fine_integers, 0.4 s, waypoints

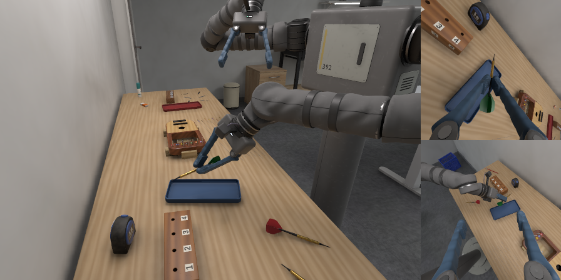R 420 -94 363, 46 48 -75, 72 -69 0, 124. L 618 -11 116, 51 -43 -75, 3 -86 52, 3. Camera 882 509 478, -44 -78 -43, -87 50 -2
41988,-9401,36303,-24855,-10557,-9447,12400,61796,-1102,11603,25266,2291,6783,320

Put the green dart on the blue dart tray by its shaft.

41990,-9410,36302,-24849,-10554,-9450,12400,59499,-2790,8417,26640,-5627,8266,0
